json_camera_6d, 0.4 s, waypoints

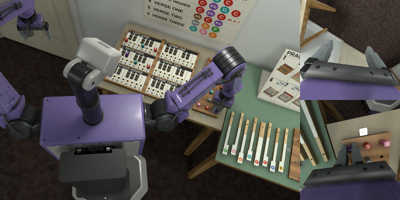R 338 53 1377, -15 57 81, -94 -34 6, 15. L -509 -288 1219, -8 40 91, -99 4 -11, 94. Base. Camera 1290, 8 -40 -91
{"right": {"position": [0.338, 0.053, 1.377], "rotation": [-0.307, 0.748, -0.589, -0.940, -0.336, 0.063], "gripper": 0.015}, "left": {"position": [-0.509, -0.288, 1.219], "rotation": [0.080, 0.915, -0.397, -0.993, 0.040, -0.108], "gripper": 0.094}, "base": [0.000, 0.000, 0.000]}

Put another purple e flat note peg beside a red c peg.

{"right": {"position": [0.337, 0.042, 1.357], "rotation": [-0.307, 0.750, -0.586, -0.940, -0.335, 0.063], "gripper": 0.008}, "left": {"position": [-0.509, -0.288, 1.219], "rotation": [0.080, 0.915, -0.396, -0.993, 0.040, -0.108], "gripper": 0.094}, "base": [0.000, 0.000, 0.000]}
